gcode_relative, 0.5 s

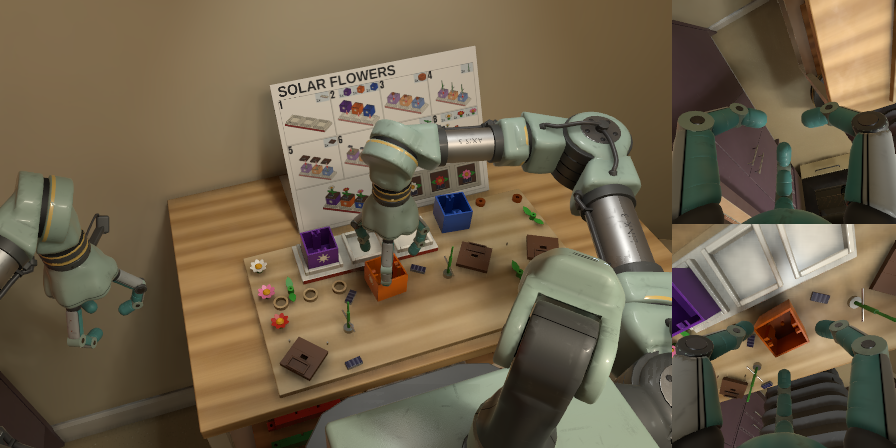R 470 -73 93, 0 0 -100, -81 -58 0, 79, tips 0 -47 147, 42 24 147, -41 24 147. L 448 387 147, 0 0 -100, 13 -99 0, 42, tips 0 29 132, 25 -14 132, -25 -14 132. Base. Camera -115 177 847, 66 -18 -73, -29 -96 -3

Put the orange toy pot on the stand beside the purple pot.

T1 G91 G1 X0.0 Y0.8 Z-31.2 A0.0 B0.0 C0.0 S77.8
T2 G91 G1 X0.0 Y0.0 Z0.0 A0.0 B0.0 C0.0 S42.4
